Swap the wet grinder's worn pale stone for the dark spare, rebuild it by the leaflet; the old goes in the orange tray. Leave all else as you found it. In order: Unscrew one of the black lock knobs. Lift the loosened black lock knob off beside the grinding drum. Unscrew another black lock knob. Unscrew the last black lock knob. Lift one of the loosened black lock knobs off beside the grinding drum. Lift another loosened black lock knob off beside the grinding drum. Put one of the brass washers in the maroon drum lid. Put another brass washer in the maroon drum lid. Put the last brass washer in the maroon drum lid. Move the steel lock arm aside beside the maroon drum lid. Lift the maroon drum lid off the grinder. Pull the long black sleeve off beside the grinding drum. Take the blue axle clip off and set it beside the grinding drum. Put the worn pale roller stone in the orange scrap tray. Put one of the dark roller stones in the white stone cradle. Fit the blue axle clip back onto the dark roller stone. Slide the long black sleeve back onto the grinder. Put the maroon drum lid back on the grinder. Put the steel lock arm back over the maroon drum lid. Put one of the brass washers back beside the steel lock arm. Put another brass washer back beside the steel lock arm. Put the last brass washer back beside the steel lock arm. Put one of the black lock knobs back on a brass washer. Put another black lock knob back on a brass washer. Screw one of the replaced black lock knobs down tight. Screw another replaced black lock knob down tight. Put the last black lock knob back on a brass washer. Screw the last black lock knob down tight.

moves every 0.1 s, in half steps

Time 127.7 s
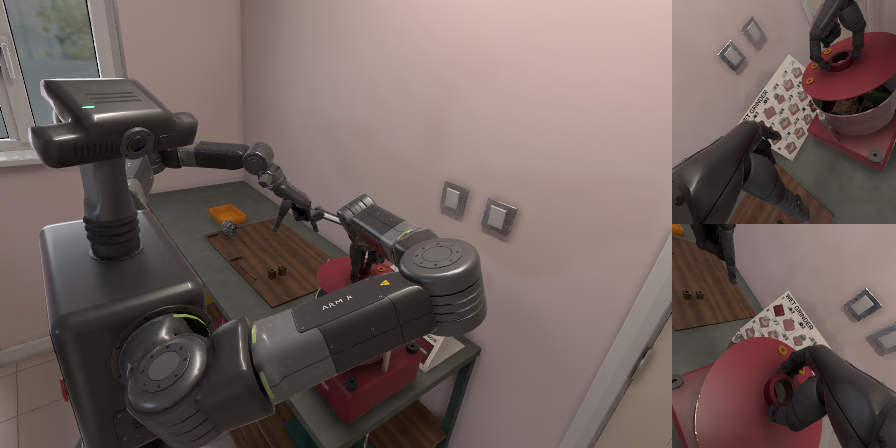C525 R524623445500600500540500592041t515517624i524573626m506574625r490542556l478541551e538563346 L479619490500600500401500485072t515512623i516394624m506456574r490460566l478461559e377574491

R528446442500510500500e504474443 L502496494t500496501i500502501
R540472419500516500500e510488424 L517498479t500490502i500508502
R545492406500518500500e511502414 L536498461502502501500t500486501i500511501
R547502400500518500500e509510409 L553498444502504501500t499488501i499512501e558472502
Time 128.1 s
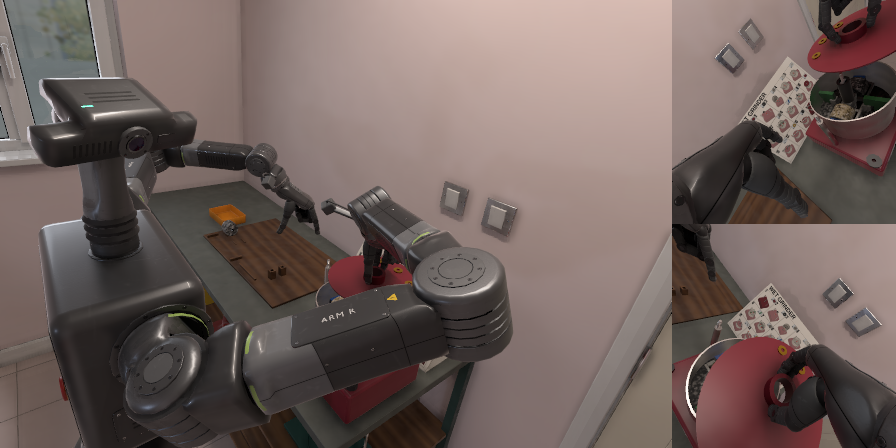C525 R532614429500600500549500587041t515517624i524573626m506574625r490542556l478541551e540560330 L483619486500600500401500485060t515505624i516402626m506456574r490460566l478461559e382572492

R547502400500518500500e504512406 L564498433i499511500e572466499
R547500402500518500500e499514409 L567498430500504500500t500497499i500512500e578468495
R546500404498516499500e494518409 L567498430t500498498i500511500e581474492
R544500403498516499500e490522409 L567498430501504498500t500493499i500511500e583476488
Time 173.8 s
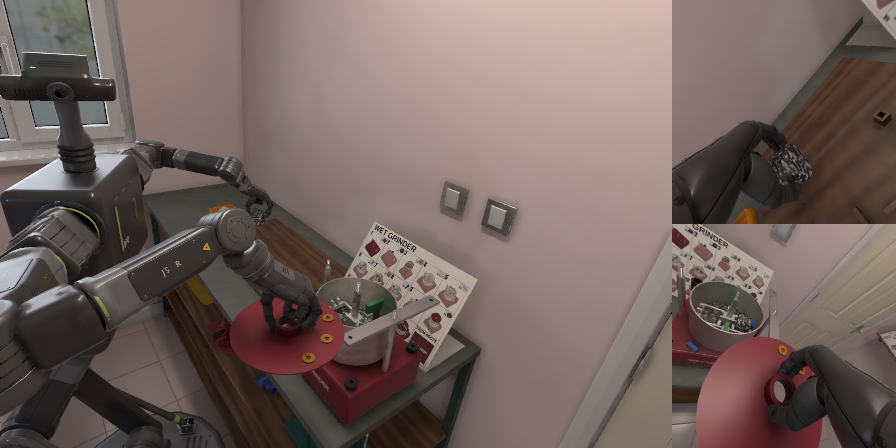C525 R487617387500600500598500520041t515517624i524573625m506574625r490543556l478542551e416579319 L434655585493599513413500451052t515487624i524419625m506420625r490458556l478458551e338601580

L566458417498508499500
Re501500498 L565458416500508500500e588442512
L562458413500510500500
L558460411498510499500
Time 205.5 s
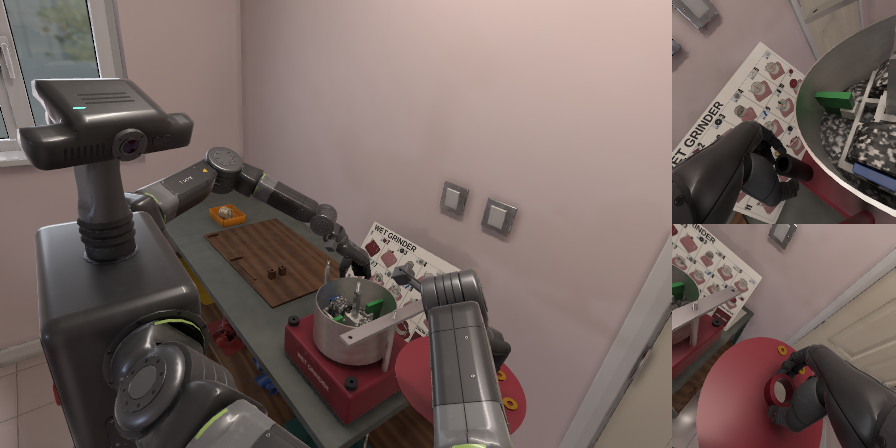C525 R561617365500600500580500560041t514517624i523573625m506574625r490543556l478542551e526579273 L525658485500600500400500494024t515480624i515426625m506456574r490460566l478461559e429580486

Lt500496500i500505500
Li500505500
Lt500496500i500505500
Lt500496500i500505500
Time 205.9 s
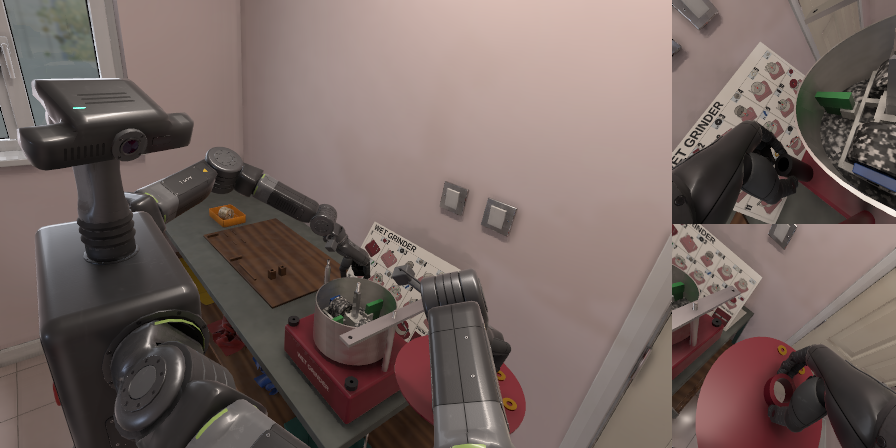C525 R561617365500600500580500560041t515517624i524573625m507574625r490543556l478542551e526579273 L525658485500600500400500494017t515476624i515431625m506456574r490460566l478461559e429579486

Lt500501500i500501500
Lt501493498i502508498m500500499r500500499
Lt502485496i503516495m500500497r500500497l501499498
Lt502478494i503521493
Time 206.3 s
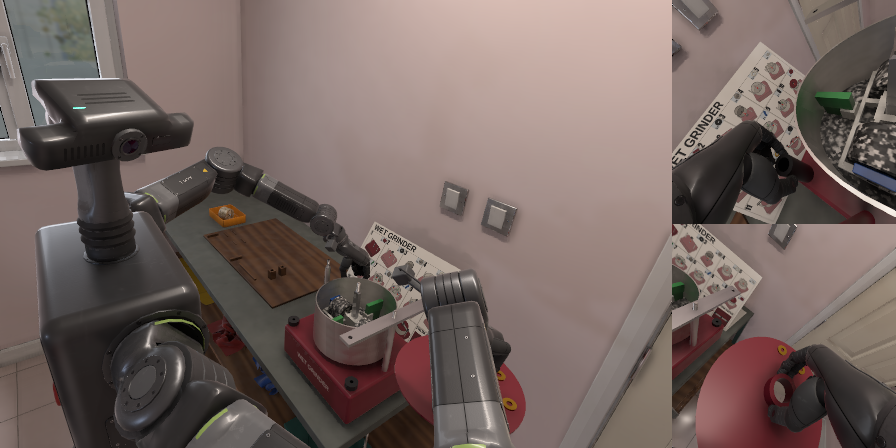C525 R561617365500600500580500560041t515517624i524573625m507574625r490543556l478542551e526579273 L525658485500600500400500494015t515475624i516433625m507456573r490460565l478461559e429579486

Lm500500497r500500497l501499497
Lm500500497r500500497
Lm500500497l500500498
Lm500500497r500500497l500500498
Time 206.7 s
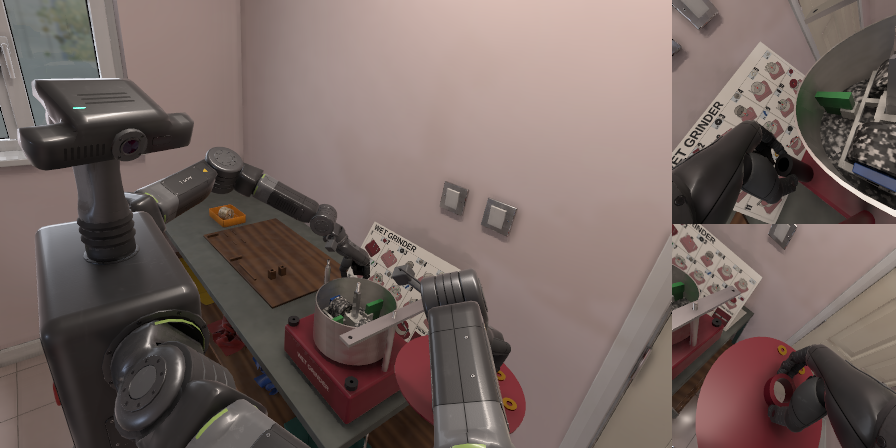C525 R561617365500600500580500560041t515517624i524573625m507574625r490543556l478542551e526579273 L525658485500600500400500494014t515474624i515434625m507456569r490460561l479460556e429580486

hold
L497494501m500500497r500499497l500499498
L497482501
L497464501m500500497r500499498l500499498e497476497
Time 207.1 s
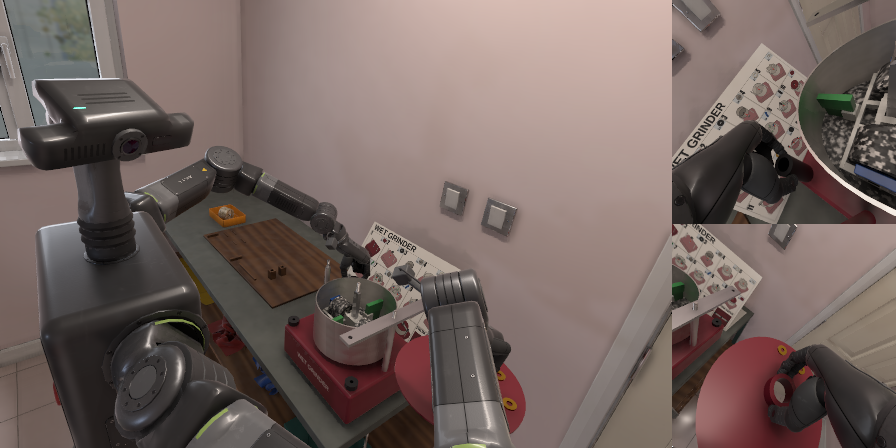C525 R561617365500600500580500560041t515517624i524573625m507574625r490543556l478542551e526579273 L525656485500600500400500494014t515474624i515434625m507456566r490459558l479459553e428579487

L496440498e491464496
L496420498m500499498r499499498l500499498
L496406498
L498400499
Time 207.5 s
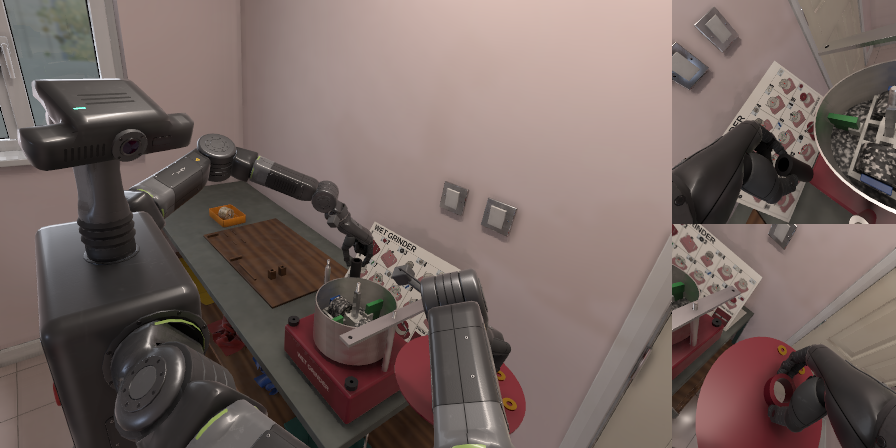C525 R561617365500600500580500560041t515517624i524573625m507574625r490543556l478542551e526579273 L525638485500600500400500494015t515474624i515434625m507455563r490458556l478458551e425571486

L497400501e490460492
L496400498
L496402483
L495414465
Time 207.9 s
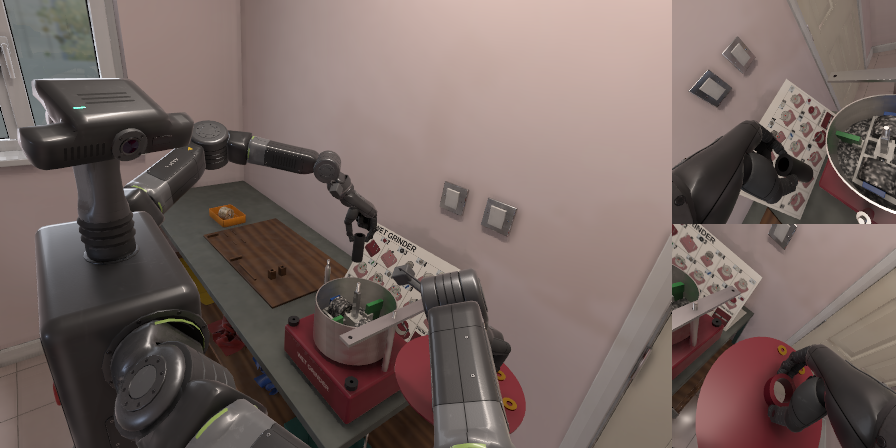C525 R561617365500600500580500560041t515517624i524573625m507574625r490543556l478542551e526579273 L525617482500600500400500494015t515474624i515434625m507455563r490458556l478458551e423563484

L496438436e500454478
L495466412
L493478400
L495480403
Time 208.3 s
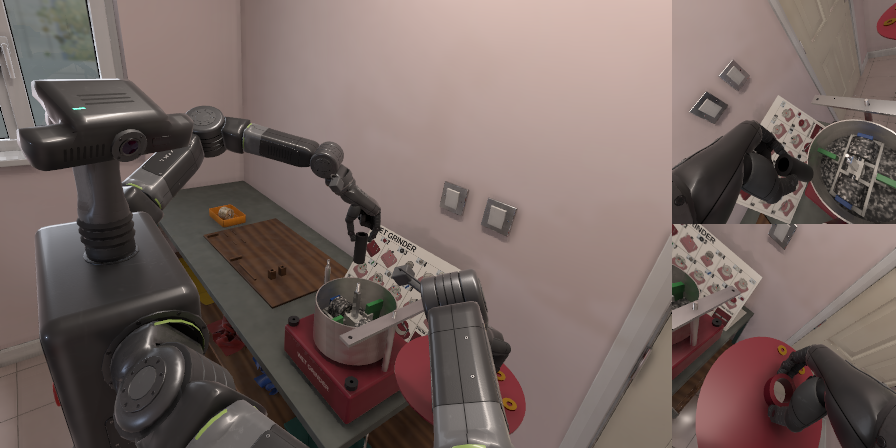C525 R561617364500600500580500560041t515517624i524573625m507574625r490543556l478542551e526579273 L524609463500600500400500494015t515474624i515434625m507455563r490458556l478458551e423553479

L495482403500500500500e516458466
L493486406
L492506430
L494524461
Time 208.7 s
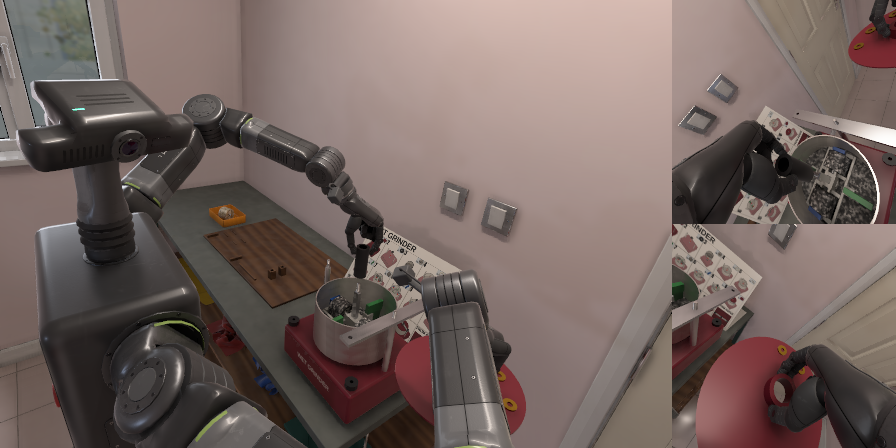C525 R561617364500600500580500560041t515517624i524573625m507574625r490543556l478542551e526579273 L524609446500600500400500494015t515474624i515434625m507455563r490458556l478458551e426546473

L495522485
hold
hold
hold
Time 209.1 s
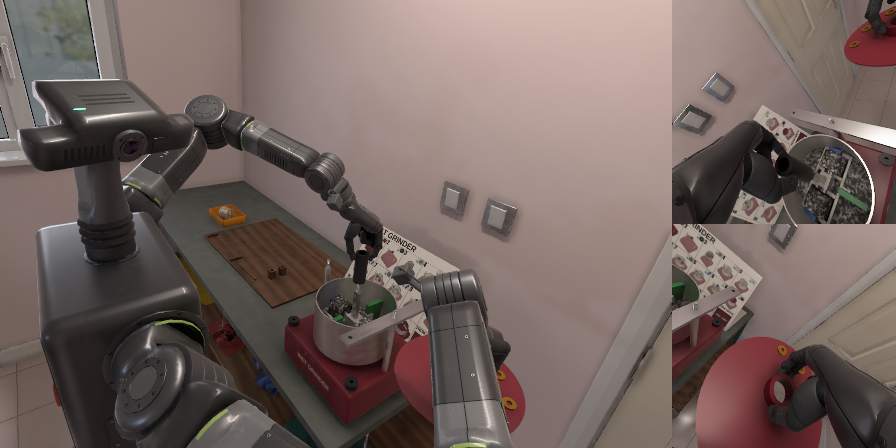C525 R561617365500600500580500560041t515517624i524573625m507574625r490543556l478542551e526579273 L524612445500600500400500494015t515474624i515434625m507455563r490458556l478458551e427546472

hold
hold
hold
hold
hold
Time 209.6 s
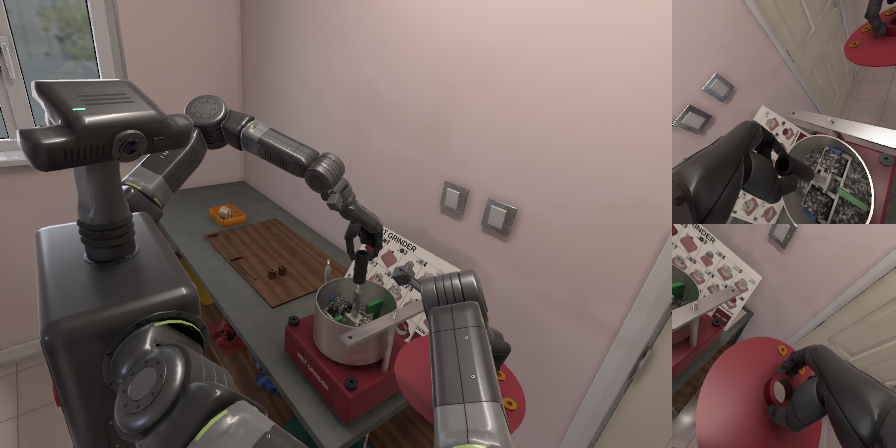C525 R561617365500600500580500560041t515517624i524573625m507574625r490543556l478542551e526579273 L524611445500600500400500494015t515474624i515434625m507455563r490458556l478458551e428546472

L496512500
L498526499
L498532499
L497528501e510502497
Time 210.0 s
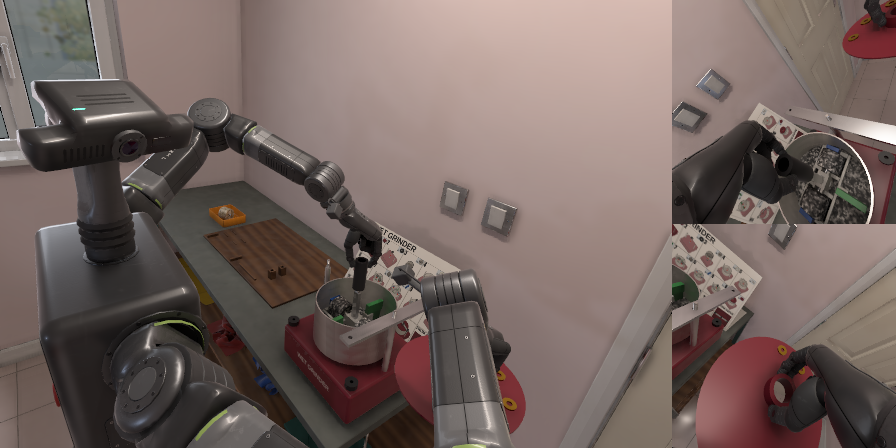C525 R561617365500600500580500560041t515517624i524573625m507574625r490543556l478542551e526579273 L524617445500600500400500494015t515474624i515434625m507455563r490458556l478458551e429548473

Rt504530492 L497524503t500479494m500500499r500499500
L496518500
L496510500
hold
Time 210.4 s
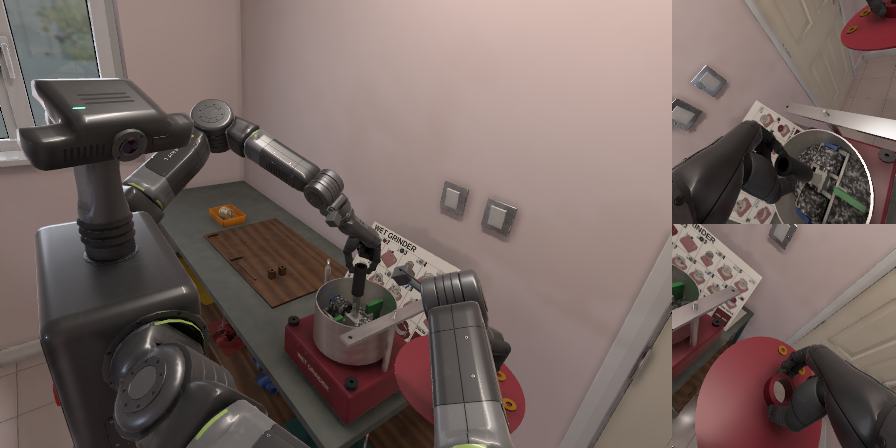C525 R561617365500600500580500560041t516517624i524573625m507574625r490543556l478542551e526579273 L524621445500600500400500494015t514474624i515434625m507455562r490457556l478458551e430548473

hold
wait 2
L497524501
L497552501
L496568500t503479494e521538513
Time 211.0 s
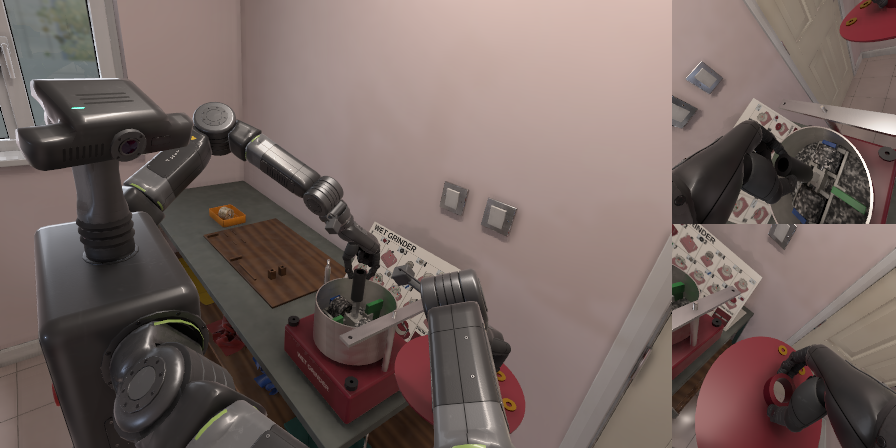C525 R561617365500600500580500560041t516517624i524573625m507574625r490543556l478542551e526579273 L524627445500600500400500494015t514474624i515434625m507455562r490457556l478458551e432550473

L496568500e520544515
L496554500e516534509
L496534500t502484496i503515496
L496514498t500495499i501505499
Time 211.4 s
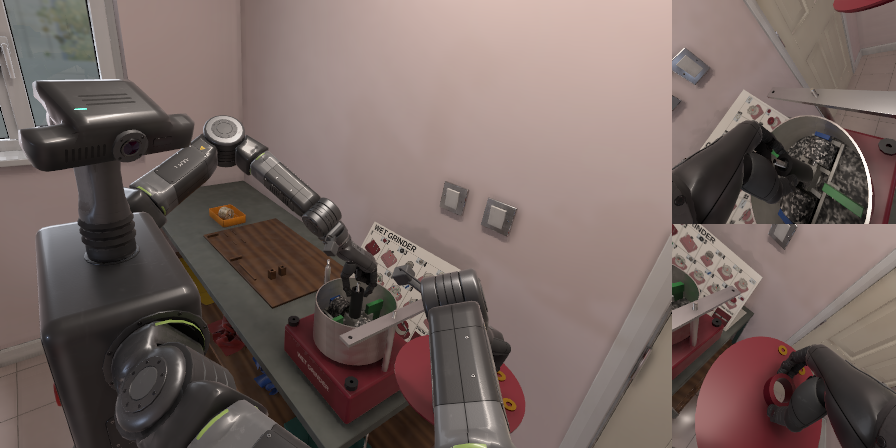C525 R561617365500600500580500560041t516517624i524573625m507574625r490543556l478542551e526579273 L524639445500600500400500494015t515474624i515434625m507455562r490457556l478458551e435558476

L498502499500502500500t499500500i500499500
Lt499501500i499499500
Lt500502500i500499500
Lt500502500i500498500
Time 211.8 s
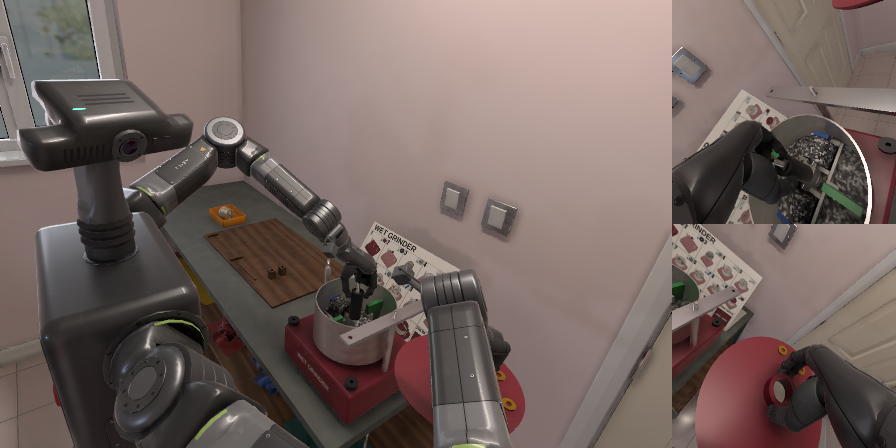C525 R561617365500600500580500560041t516517624i524573625m507574625r490543556l478542551e526579273 L524639445500600500400500495018t514476624i515432625m507455562r490457556l478458551e435558476

Lt500506500i500494500m500500502r500501501l500501501
Lt501507500i500492500m500503505r500503503l500500503
Rt502530492 Lm500500508r500502506l500501504
L496490500m499500513r500501504l501503504
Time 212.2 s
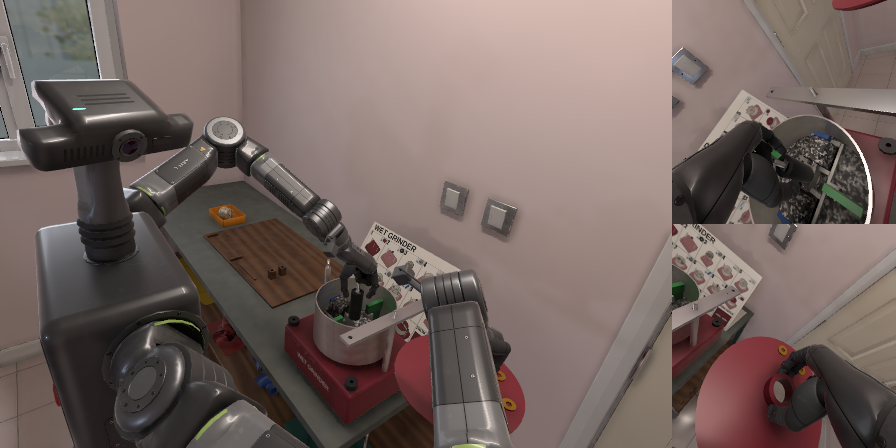C525 R561617365500600500580500560041t516517624i524573625m507574625r490543556l478542551e526579273 L524639445500600500400500495027t515483624i515424625m507457564r490460559l478459554e435558476

L496474498m499499513r500500503l501502505
R489496515500498500500 L496448500m499499511r500500502
R478496538500494500500 L493422506m500499504r500500502
R467494564500488500500 L473426524m500500499r500500502l500500502e456468506
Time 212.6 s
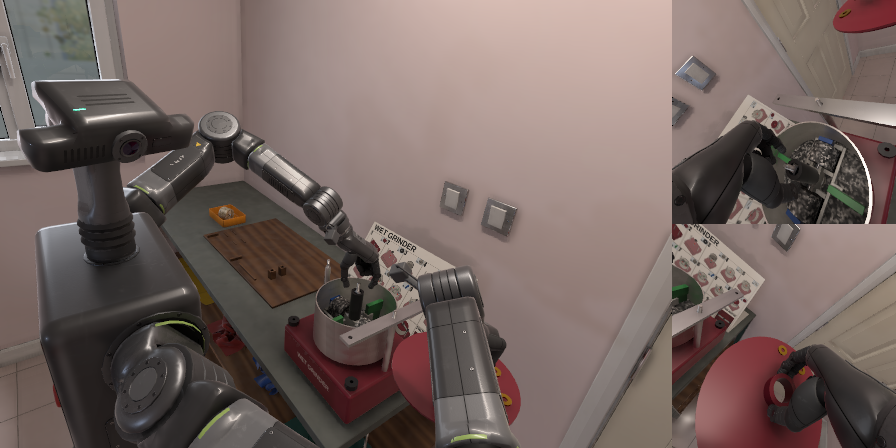C525 R559617368500600500578500562041t516517624i524573625m507574625r490543556l478542551e528577276 L524629445500600500400500495030t515484624i515423625m506456578r490460563l479461558e431554476

R459492585501484498500 L447452550500496500500r500500502
R452494595501482498500 L430474571500494500500r500500502
R452496597500482500500e528462579 L426488576500496500500m500500498r500500502
R455494594500484500500e523462581 L427492572500496500500
